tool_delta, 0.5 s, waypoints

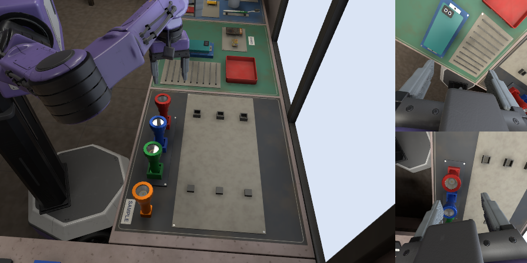R -54 512 647, 0 100 0, 97 0 25, 70. L 5 491 1020, 0 100 0, 35 0 -94, 94. Base. Camera 722, 3 75 66, 100 -4 0

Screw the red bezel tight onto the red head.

done
